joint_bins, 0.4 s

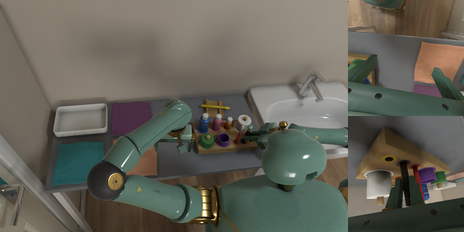R joints 106 44 -86 135 -136 64 -157, 489 -22 79, 39 62 -68, -85 52 -1, 14. L joints 31 128 13 134 164 -98 70, 360 313 181, 0 0 -100, 0 100 0, 110. Torso joints 140. Base. Camera -127 361 996, 61 -5 -79, -1 -100 6

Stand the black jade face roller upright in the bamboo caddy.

128 128 128 128 128 128 128 58 128 128 128 128 128 128 128 255 128 128 128 128
